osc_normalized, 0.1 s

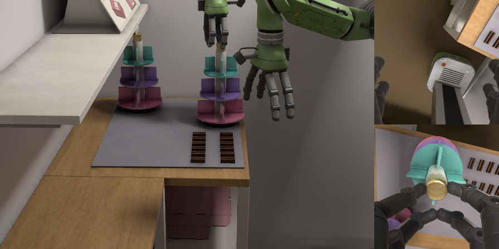R 508 -161 265, -1 0 -100, -13 99 1, 24, tips 18 -20 146, 18 20 147, -18 6 142, -18 -6 142. L 430 301 232, 0 0 -100, 30 -95 0, 126, tips 18 74 147, 18 -74 147, -18 -74 147, -18 74 147. Base. Camera 694 1625 721, -5 -93 -37, -100 6 -1

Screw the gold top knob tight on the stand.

[0.000, 0.000, 0.000, 0.000, 0.000, 0.000, 0.59, 0.000, -0.006, 0.001, 0.000, 0.006, 0.001, 0.000, 0.007, 0.001, 0.000, -0.007, 0.001, 0.000, 0.000, 0.000, 0.000, 0.000, 0.000, -1.00, 0.000, 0.000, 0.000, 0.000, 0.000, 0.000, 0.000, 0.000, 0.000, 0.000, 0.000, 0.000, 0.000, 0.000, 0.000]
